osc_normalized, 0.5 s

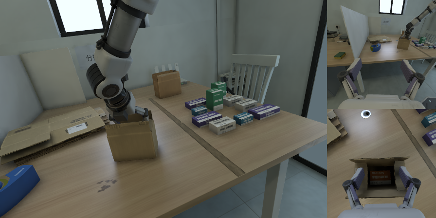R 716 -374 129, 22 -58 -78, -94 -35 0, 87. L 609 355 256, 57 -82 -7, -82 -57 0, 96. Camera 385 55 369, 40 -83 -38, -91 -38 -13

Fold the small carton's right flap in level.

[0.024, 0.007, -0.068, 0.000, 0.000, 0.000, -0.82, 0.000, 0.000, 0.000, 0.000, 0.000, 0.000, -1.00]
